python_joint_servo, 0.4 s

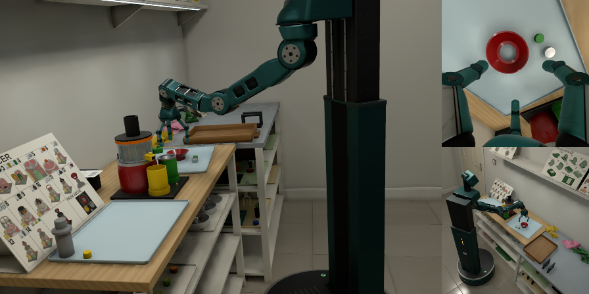R joints 46 55 54 -26 -78 -140, 471 -471 882, -1 1 -100, -4 100 1, 106, tips 0 -61 153, 53 31 153, -53 30 153. Torso joints 594. Base. Camera 659 1332 1320, -21 -94 -26, -97 24 -9
arm.servo_j([0.802, 0.963, 0.936, -0.450, -1.369, -2.449])
arm.gripper.move(0.106)
arm.move_thumb(0.000, -0.061, 0.153)
arm.move_index(0.053, 0.031, 0.153)
arm.move_middle(-0.053, 0.030, 0.153)
torso.move(0.594)
base.move(0.000, 0.000, 0.000)

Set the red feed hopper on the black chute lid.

arm.servo_j([0.869, 0.976, 0.783, -0.416, -1.188, -2.472])
arm.move_thumb(0.000, -0.062, 0.153)
arm.move_index(0.054, 0.030, 0.153)
arm.move_middle(-0.053, 0.031, 0.153)
